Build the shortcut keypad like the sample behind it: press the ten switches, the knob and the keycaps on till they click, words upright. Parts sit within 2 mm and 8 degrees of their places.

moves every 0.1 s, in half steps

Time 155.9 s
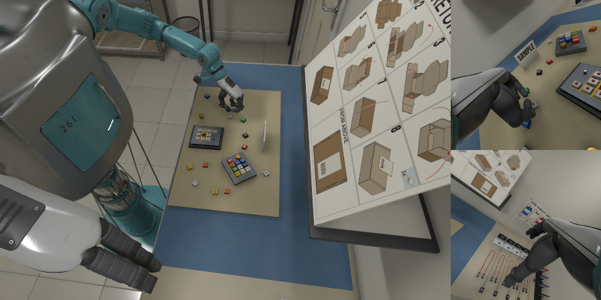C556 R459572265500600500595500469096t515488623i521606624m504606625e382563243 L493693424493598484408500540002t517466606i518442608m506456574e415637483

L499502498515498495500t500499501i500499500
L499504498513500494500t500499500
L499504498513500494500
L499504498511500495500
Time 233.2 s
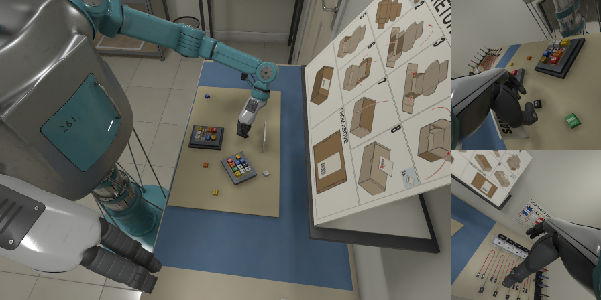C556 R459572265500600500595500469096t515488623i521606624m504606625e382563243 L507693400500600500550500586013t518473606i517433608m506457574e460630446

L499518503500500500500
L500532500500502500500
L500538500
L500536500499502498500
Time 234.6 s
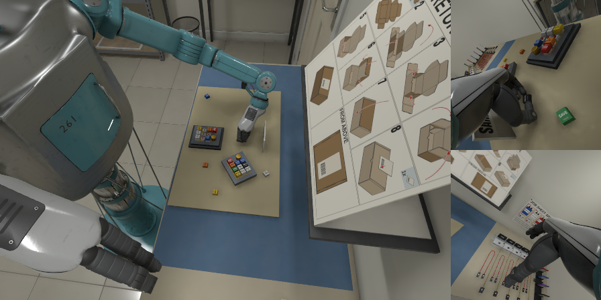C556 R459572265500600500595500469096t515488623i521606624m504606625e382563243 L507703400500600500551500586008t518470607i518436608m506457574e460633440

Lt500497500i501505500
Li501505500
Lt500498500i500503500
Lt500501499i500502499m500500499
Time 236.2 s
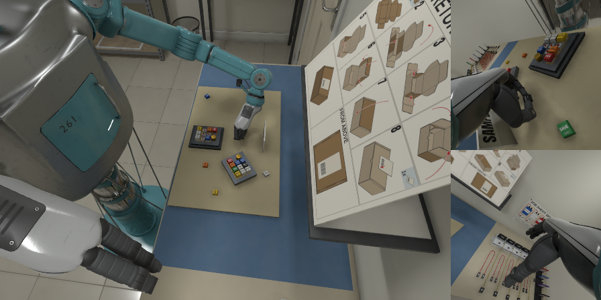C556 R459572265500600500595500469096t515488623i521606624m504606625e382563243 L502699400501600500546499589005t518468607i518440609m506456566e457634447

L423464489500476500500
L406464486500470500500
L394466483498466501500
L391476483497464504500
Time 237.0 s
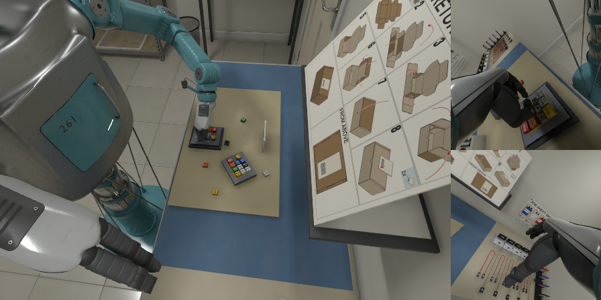C556 R459572265500600500595500469096t515488623i521606624m504606625e382563243 L468693394500600500510500600000t518465605i519445606m506456567e435633476

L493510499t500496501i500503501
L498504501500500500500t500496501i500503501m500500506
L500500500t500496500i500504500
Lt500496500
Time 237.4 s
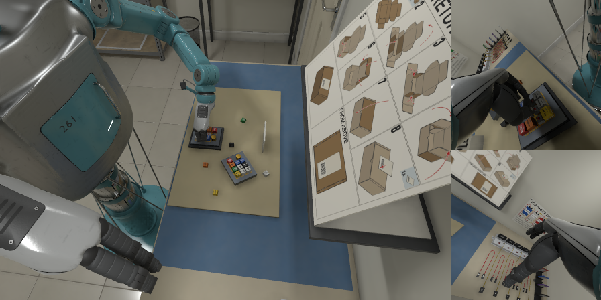C556 R459572265500600500595500469096t515488623i521606624m504606625e382563243 L468693394500600500510500600000t518461606i519448608m507457574e434633476

Lt500496500
Lt500501500i500496500
L508494498t500507500i499491500
L521488497t500512500i499486499
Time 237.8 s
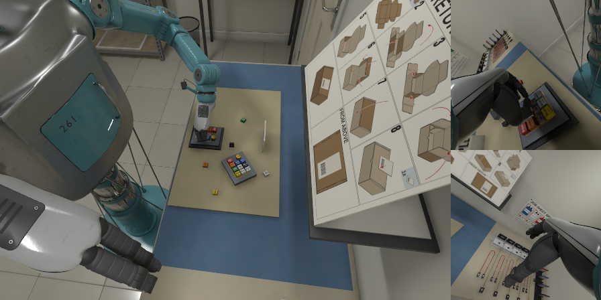C556 R459572265500600500595500469096t515488623i521606624m504606625e382563243 L469693394500600500510500600000t518464607i519442608m507457574e434633476

L541488493t500512501
L559494489i499493500
L564502486t500503499
L560506486
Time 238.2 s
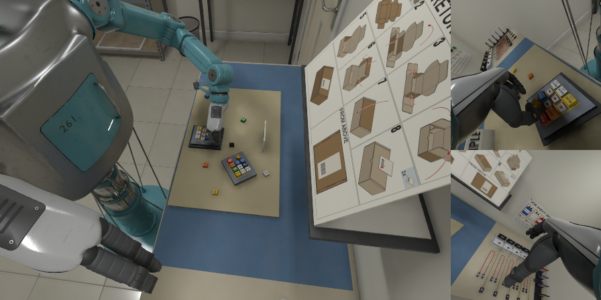C556 R459572265500600500595500469096t515488623i521606624m504606625e382563243 L481692392500600500510500600014t518473607i517433608m507457574e440635470

L547510490
L530512494
L516508496
hold
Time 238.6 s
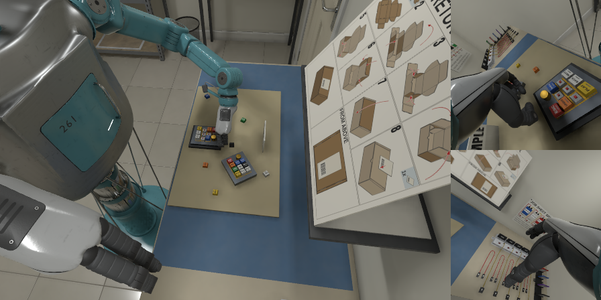C556 R459572265500600500595500469096t515488623i521606624m504606625e382563243 L486694391500600500510500600014t518473606i517433608m507457574e443637465

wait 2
Lt500500501i500499501
Lt500505507i498494508
Lt501517516i497480516
Lt499529516i498469514
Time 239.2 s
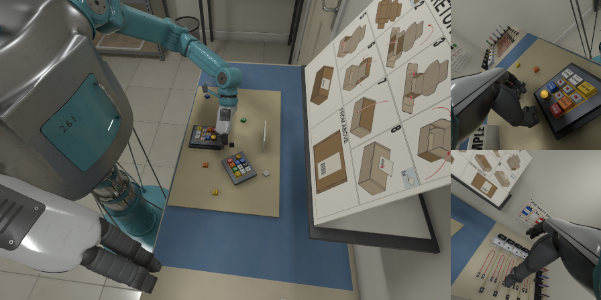C556 R459572265500600500595500469096t515488623i521606624m504606625e382563243 L486694391500600500510500600032t518484618i514418622m507457574e443637465

Lt500531509i500474507
Lt499522502
Lt498511499i501493499
hold
hold
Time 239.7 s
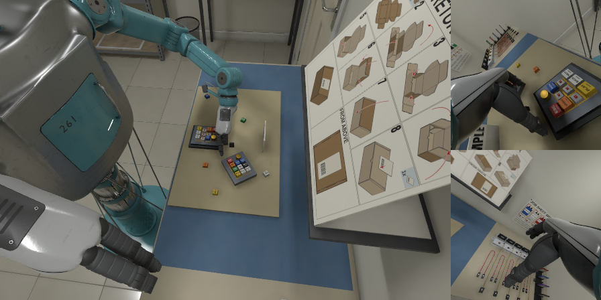C556 R459572265500600500595500469096t515488623i521606624m504606625e382563243 L486694391500600500510500600071t516512623i515394624m507457574e443637465

hold
L503496501499496503500t500492501i500504501
L504492503499490507500t500486501i500510501
L506490504500482509500t500485501i500511501
L509490505500474513500t499488500i499513500
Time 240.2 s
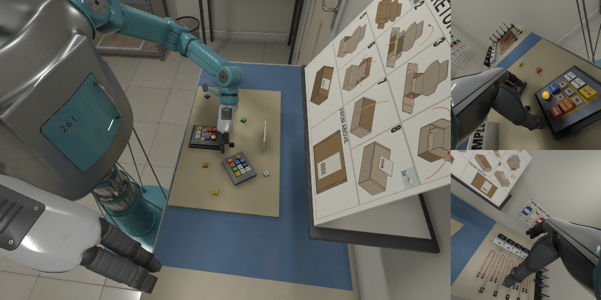C556 R459572265500600500595500469096t515488623i521606624m504606625e382563243 L487692391496600500503500600054t516499624i515404625m507457574e443637465

L512492505500466518500t499488500i499514500
L512492507499462521500t500487500i500513500
L512492510495458522500t500487500i500513500
L512492510493458521500t500490500i500513500
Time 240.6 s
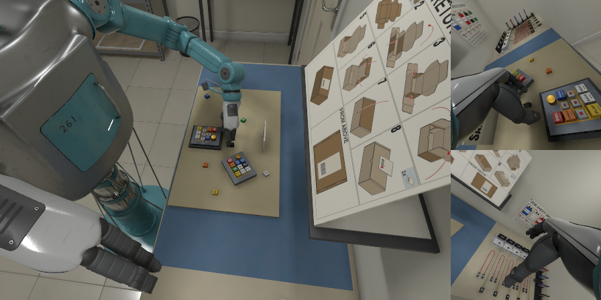C556 R459572265500600500595500469096t515488623i521606624m504606625e382563243 L489690392482598496476500597031t515484625i515420625m507457574e442636466

L512494510493458521500t500491500i500512500
L512494510490458521500t500492500i500507500
L511498513487456520500t500498500i500505500
L509498513487456520500t500496500i500504500
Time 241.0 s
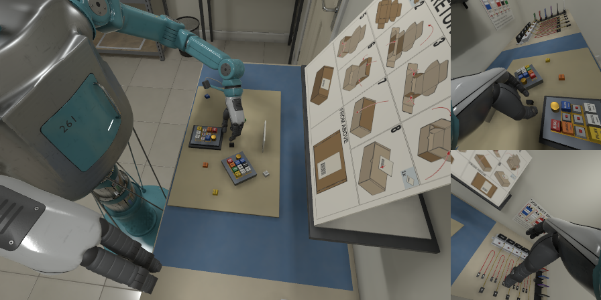C556 R459572265500600500595500469096t515488623i521606624m504606625e382563243 L491689394471594481447500585016t515475625i515432625m507457574e439637469

L509498513487458518500t500498499
L508496512486458516500t501494499i501505499m500500497
L507498514483456515500t500499500i500501500m499500500
L505500515482456513500t500496499i500504499m500500499
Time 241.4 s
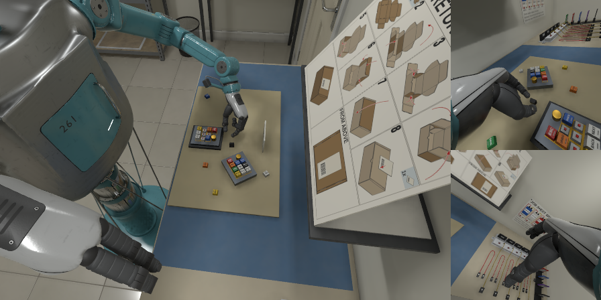C556 R459572265500600500595500469096t515488623i521606624m504606625e382563243 L493688396468587462423500564010t516471624i516436625m506457573e434636474

L504500513479458512500t499501501i499498501m500500502
L504500513479458512500
L502500513480458510500
L502502513479458508500
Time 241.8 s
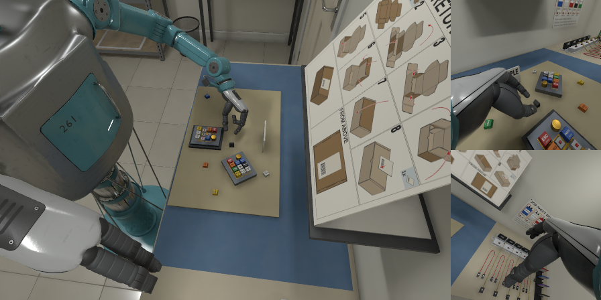C556 R459572265500600500595500469096t515488623i521606624m504606625e382563243 L494688398476577441407500537012t515472625i515434626m506457574e426637478

L499502512480462505500
L500504509482466504500
L498504505486472503500
L500504504487478502500
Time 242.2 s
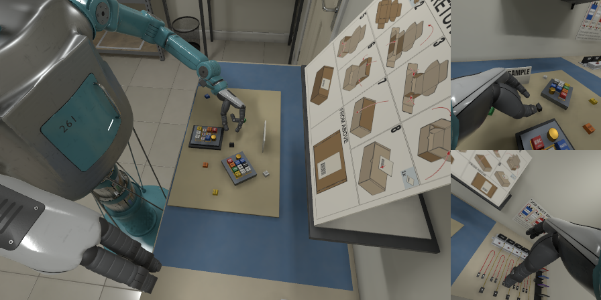C556 R459572265500600500595500469096t515488623i521606624m504606625e382563243 L494688400490568427401500513012t515472625i515434626m506457574e418639480

L500504504491484500500
L499504503496488500500
L499502503
L500502500498498501500
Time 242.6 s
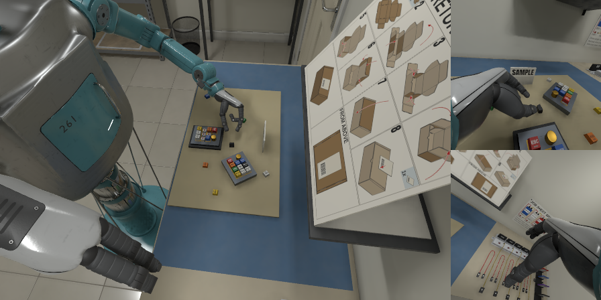C556 R459572265500600500595500469096t515488623i521606624m504606625e382563243 L494689400497565424400500504012t515472625i515434626m506457574e414641479

hold
hold
L498522483491502500500
L498544470482502500500
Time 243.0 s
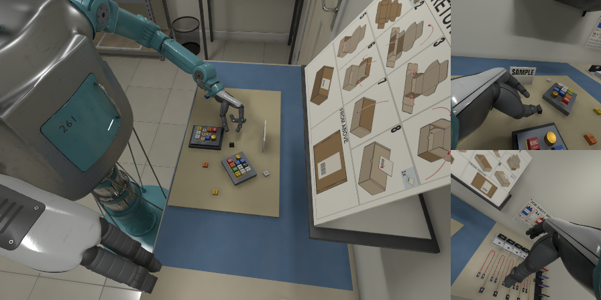C556 R459572265500600500595500469096t515488623i521606624m504606625e382563243 L494690399496562422400500505012t515472625i515434626m506457574e415642478

L502550468480502501500e505538460
L502544472482502500500
L497532477486502498500
L496520484492500497500
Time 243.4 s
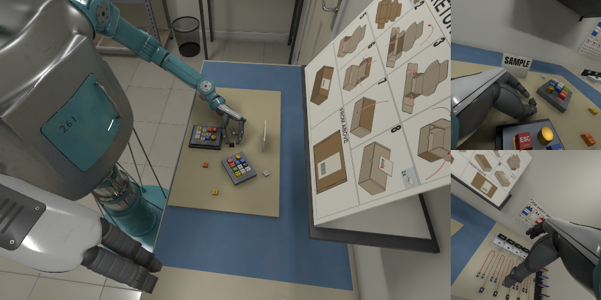C556 R459572265500600500595500469096t515488623i521606624m504606625e382563243 L494699392495551414400500506012t515472625i515434626m506457574e413651468

L498508492497500499500
L501504497
L500502500
L500502500500500500500t499500499
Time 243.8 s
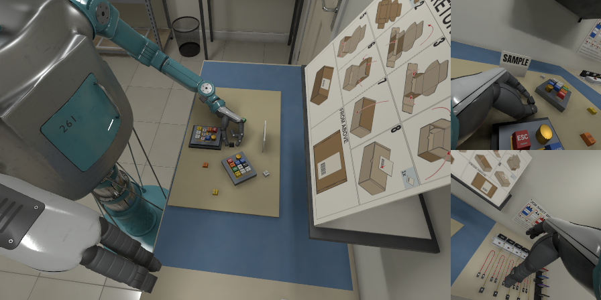C556 R459572265500600500595500469096t515488623i521606624m504606625e382563243 L494699391495550414400501506012t516472625i515434626m506457574e412653466

hold
Li500500499
Lt499499500i500503500
Lt499496500i500506500
hold
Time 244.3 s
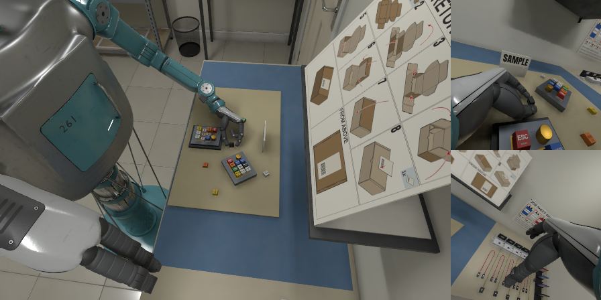C556 R459572265500600500595500469096t515488623i521606624m504606625e382563243 L494700391495550413400501506010t516472624i515436626m506457575e412653466

Lt500495500i501507499
Lt499496500i501507500
Lt499500500i500503500
Lt499496498i500504498m500500499
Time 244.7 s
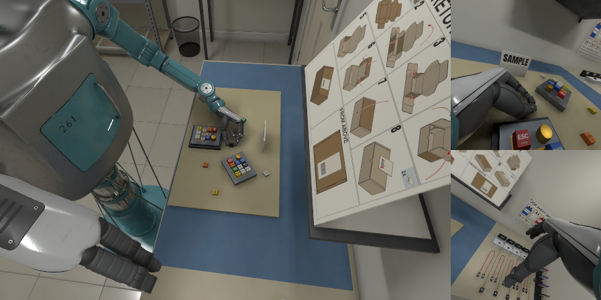C556 R459572265500600500595500469096t515488623i521606624m504606625e382563243 L494700391495550413400501506005t516470625i516441626m506457575e412653466

Lt500492497i502507496m500500497
Li501507497
Li501506498m500500497
Lt499495499i500503499m500500497
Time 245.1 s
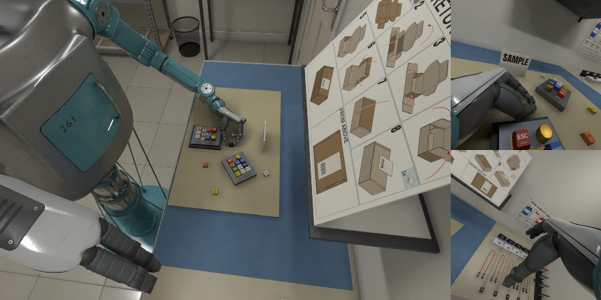C556 R459572265500600500595500469096t515488623i521606624m504606625e382563243 L494700391495550414400501506005t516469624i516442625m506456572e412653466

Lt499496500i500503500m500500497
Lm500500497
Lt499496499
L500494500
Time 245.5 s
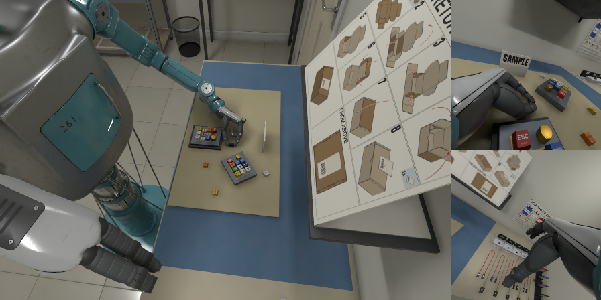C556 R459572265500600500595500469096t515488623i521606624m504606625e382563243 L494700391495550414400501506005t516469625i516441626m507456568e412653466

L500484500
L502480499507500501500
L502482499515500499500
L502482499520500499500e540454540
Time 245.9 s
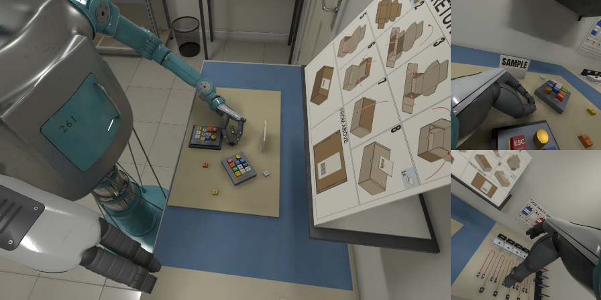C556 R459572265500600500595500469096t515488623i521606624m504606625e382563243 L494697391495555416400501506005t515469624i516441626m507456568e417647472

L499480494524502499500
L501480493530502498500
L504482496538500497500
L506484499546498497500
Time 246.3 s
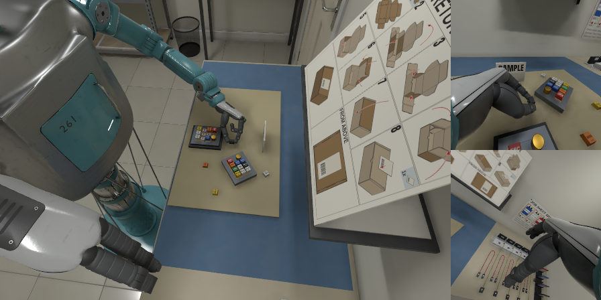C556 R459572265500600500595500469096t515488623i521606624m504606625e382563243 L494693391495571430400501507005t515469624i516441626m507456568e416648471

L507484496550498498500
L506484495552498497500t502496499i501504498
L505486493554500496500t502495499i501505498
L505490491554500496500t501494499i501506498m500500499
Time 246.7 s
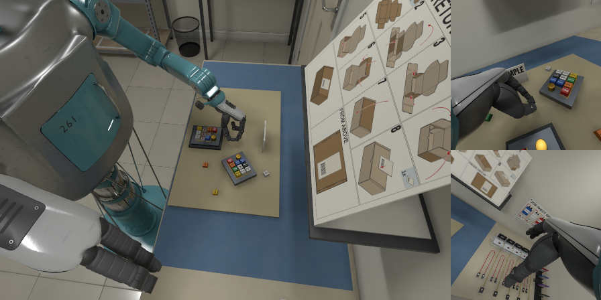C556 R459572265500600500595500469096t515488623i521606624m504606625e382563243 L496691391498592460400501506005t516469624i516442625m507456568e420652463

L505492491553500498500m500500498
L504496489553500498500t500496499i500504499
L504498489553500498500t500495499
L504502489553500498500t500496499
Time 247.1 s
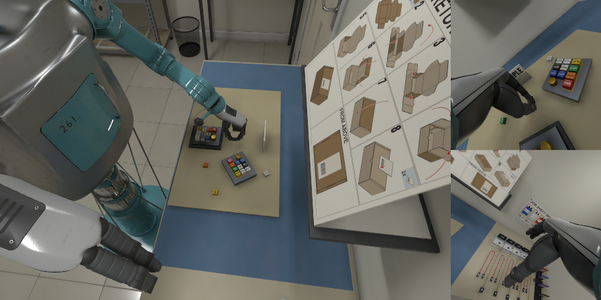C556 R459572265500600500595500469096t515488623i521606624m504606625e382563243 L497690390500600497400500506005t516469624i516441626m507456566e430654452

L505506491552500497500
L505512491547500497500
L503516492541500497500m500500501
L502522495531500500500
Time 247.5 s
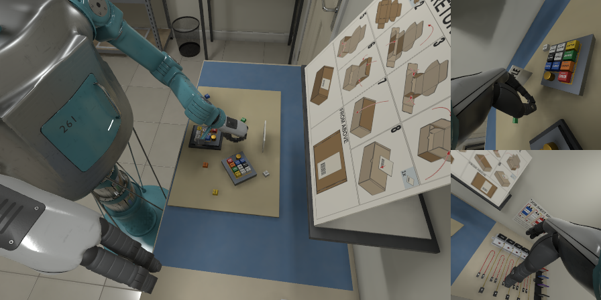C556 R459572265500600500595500469096t515488623i521606624m504606625e382563243 L498692390502595531400501506005t516469624i516441626m507456566e437655440

L502528495522500500500
L501526497
L500520500
L498516501
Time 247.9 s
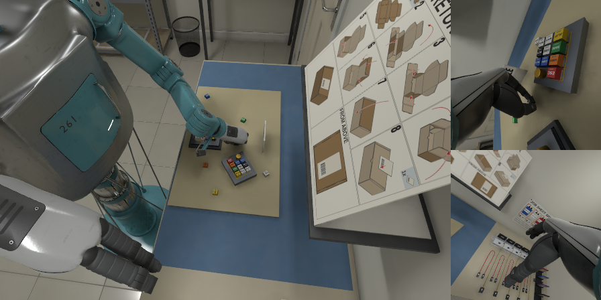C556 R459572265500600500595500469096t515488623i521606624m504606625e382563243 L498697390502591541400500506005t516469624i516441626m507456567e437655436

L500512500
L500508500500502500500
hold
L500502500
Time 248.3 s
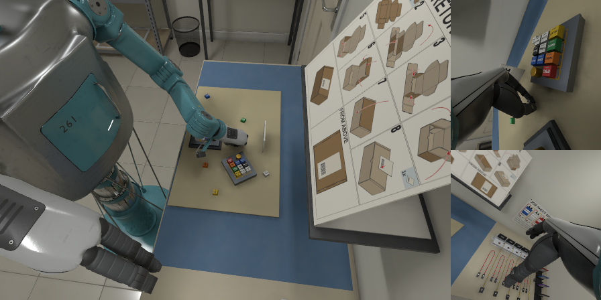C556 R459572265500600500595500469096t515488623i521606624m504606625e382563243 L498699390503591541400500507005t516469624i516441626m507456567e437655436

hold
hold
Lt500498500i500502500
Lt501500500i500500501
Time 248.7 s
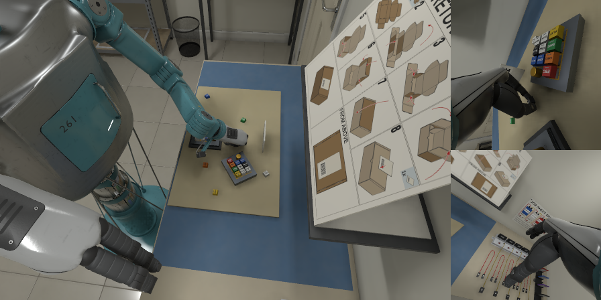C556 R459572265500600500595500469096t515488623i521606624m504606625e382563243 L498699390503591541400500507005t516469624i516441626m507456567e437655436

Lt500501500i500499500
Lt500502500i500498500
Lt500502499i500497499
Lt500503500i499496500
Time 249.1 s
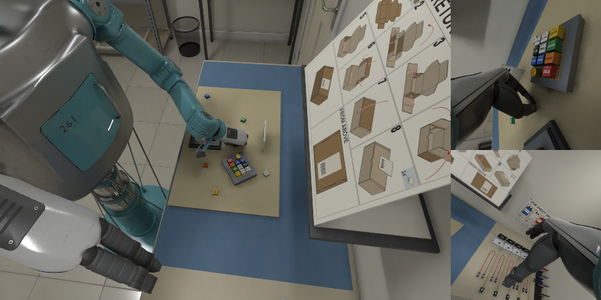C556 R459572265500600500595500469096t515488623i521606624m504606625e382563243 L498699390503591540400500507007t516471624i516440626m507456567e437655436

Lt500503500i499496500
Lt500503500i499496500
hold
hold
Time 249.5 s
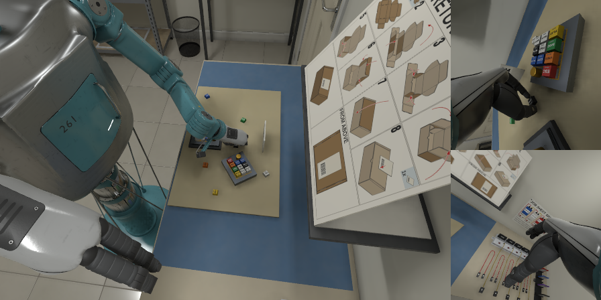C556 R459572265500600500595500469096t515488623i521606624m504606625e382563243 L498699390503591540400500507012t515473624i515436625m507456567e437656436

Li500500501
Lt500500501i500501500m500500507
Lt500495500i501504499m500500506
L500496500t500497500i500499499m500501504
L500490500i500498500m499500502
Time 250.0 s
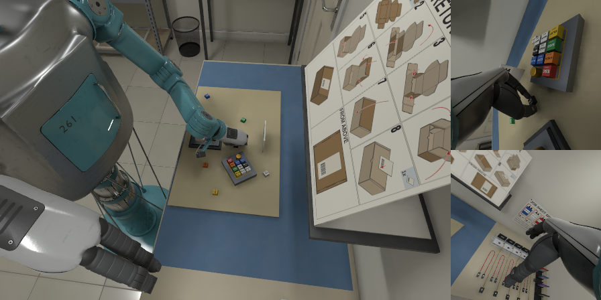C556 R459572265500600500595500469096t515488623i521606624m504606625e382563243 L498698390503591541400500507009t515471624i516438625m507457573e437655436

L500490500
hold
hold
L499486503489508501500t500502500i500498500
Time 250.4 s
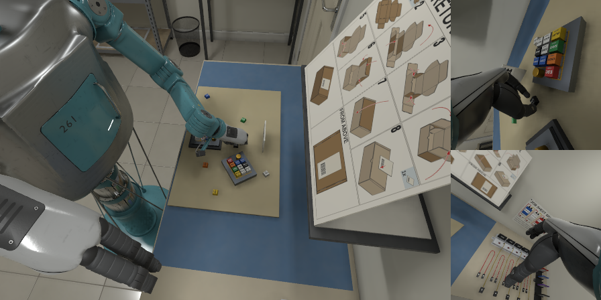C556 R459572265500600500595500469096t515488623i521606624m504606625e382563243 L498697390503591540400500507010t515471624i516436625m506457574e437655436

L499474507475518503500t500503500i500497500
L499472512459530507500
L500476513450538511500
L501486511456534511500
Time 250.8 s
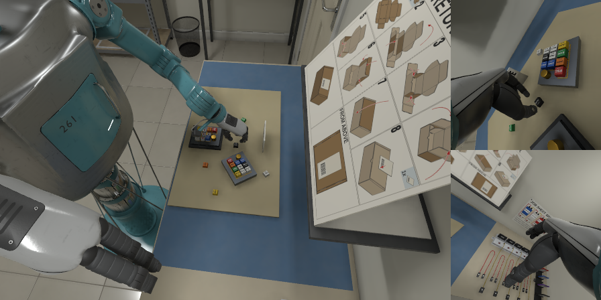C556 R459572265500600500595500469096t515488623i521606624m504606625e382563243 L498692390503599515403499526014t515474624i516433625m506456574e434652452

L504496507469524509500
L504502503483512506500
hold
L500500500
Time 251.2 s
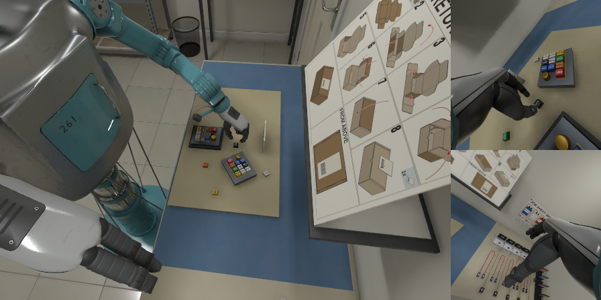C556 R459572265500600500595500469096t515488623i521606624m504606625e382563243 L498692391500600500407500537014t515474624i516433625m506456574e433649459

hold
hold
Lt500504501i499494501
Lt499515502i498482502
Lt499528501i499470500
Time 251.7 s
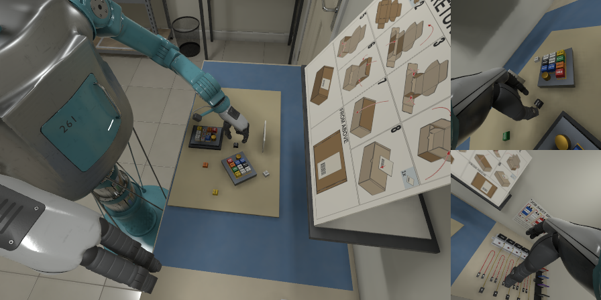C556 R459572265500600500595500469096t515488623i521606624m504606625e382563243 L498692391500600500407500537029t515483626i514421627m506456574e433649459

Lt500531498i500470497
Lt501524497i501479497
hold
hold
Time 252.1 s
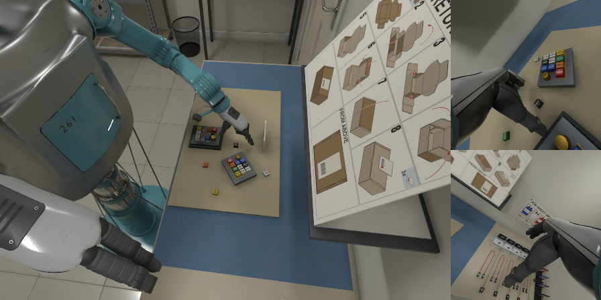C556 R459572265500600500595500469096t515488623i521606624m504606625e382563243 L498692391500600500407500537070t515511623i515395624m506456574e433649459

hold
L500496500500502500500t500494501i500502501
L500494500500506500500t500488501i500508501
L500494500500510500500t500486500i500512501
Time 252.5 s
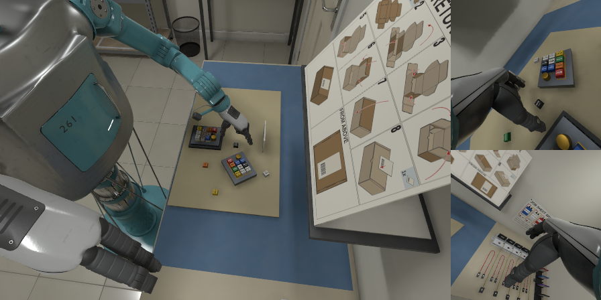C556 R459572265500600500595500469096t515488623i521606624m504606625e382563243 L498691391500600500408500539059t516503624i515401625m506456574e433649459

L500494500500514500500t500488496i500512499
L500496500500520500500t500489490i500512491
L500496500500524500500t500488483i500513483
L502498499498528501500t500491486i501511484
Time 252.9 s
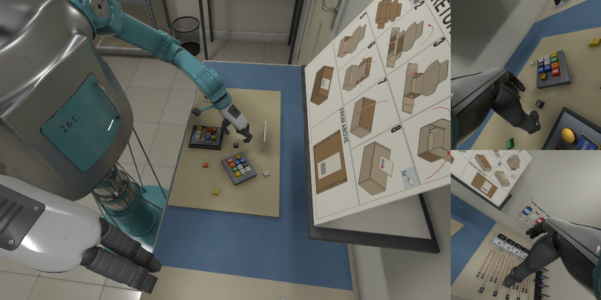C556 R459572265500600500595500469096t515488623i521606624m504606625e382563243 L498690391500600501415500553033t516487612i515420613m506456574e434646462

L502498499498530501500t500489491i501510491
L500500500500532500500t501490497i502510498
L499500498500534500500t501488499i501511500
L502500499500534500500t500500499i500500499
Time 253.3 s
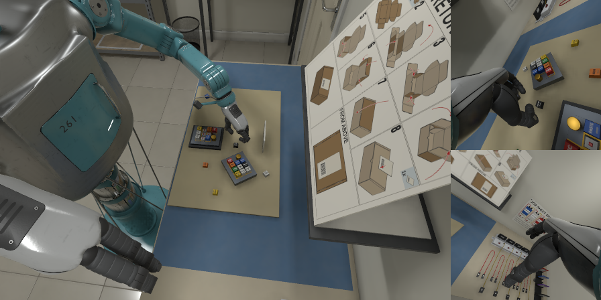C556 R459572265500600500595500469096t515488623i521606624m504606625e382563243 L498690390500600500430500571015t517474606i517432608m506457574e437642465

L502500499500534500500t500499500i500501499m501500497
L502500499498534501500t500503500i500503500m501500500
L499502498498534501500t500498501i500504501m500500501
L499502498500534500500t500496500i500503500
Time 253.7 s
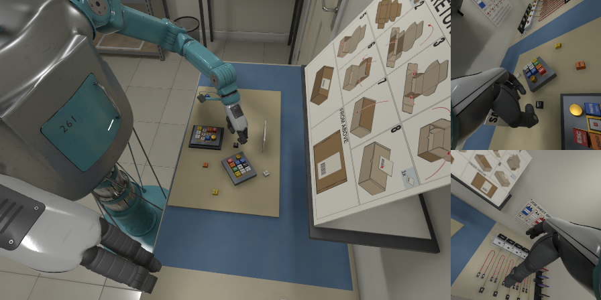C556 R459572265500600500595500469096t515488623i521606624m504606625e382563243 L498690390500600500450500586015t517475607i517434608m506457574e441638466

L499502498500534500500t501496500i500502500
L500502500500534500500t501496500
L500502500500532500500t500500499i500502499
L499502498500532500500t500501500i500501500
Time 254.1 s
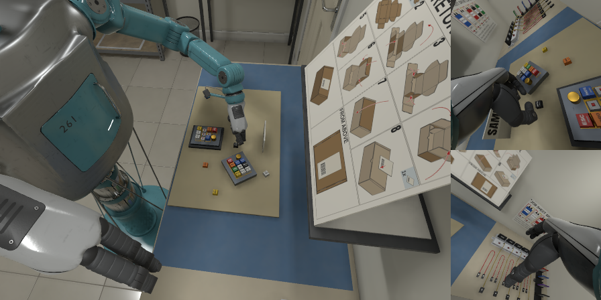C556 R459572265500600500595500469096t515488623i521606624m504606625e382563243 L498691390500600500472500596011t517472606i518436607m506457574e444636465

L499504498500530500500t500501500i500501500
L501504497500528500500t500498499i500503499m500500498
L499504498500526500500t500499500i500501500m500500501
L500504500500522500500t500499500i500499500m500500501
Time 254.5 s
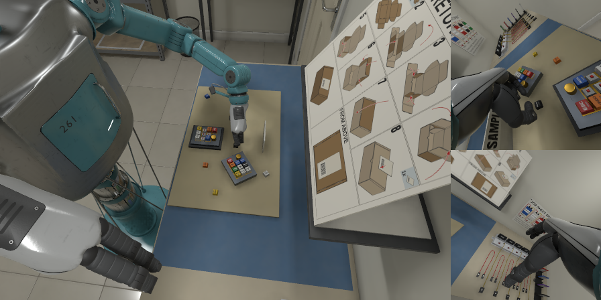C556 R459572265500600500595500469096t515488623i521606624m504606625e382563243 L498691389500600500492500600009t517471606i518437607m506457574e447636462

L500504500500518500500
L500504500500516500500
L500504500500514500500
L500504500500510500500
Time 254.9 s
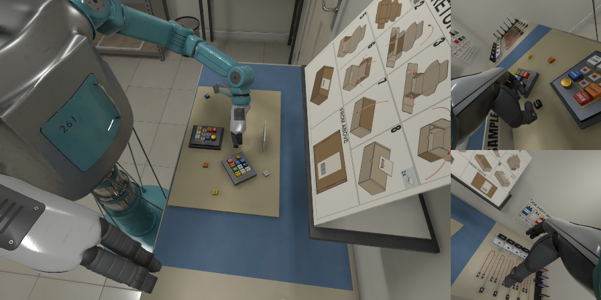C556 R459572265500600500595500469096t515488623i521606624m504606625e382563243 L498692389500600500503500600010t517471606i518435607m506457574e448636460

L500504500501506502500
hold
hold
hold
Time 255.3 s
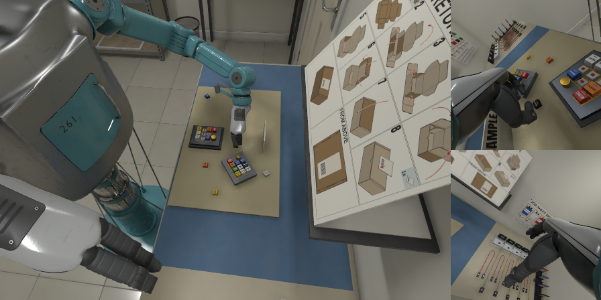C556 R459572265500600500595500469096t515488623i521606624m504606625e382563243 L498693389500600500505500600010t517471606i518435607m506457574e449636459

L500516500
L500532500499502498500
L497540499
L498536501
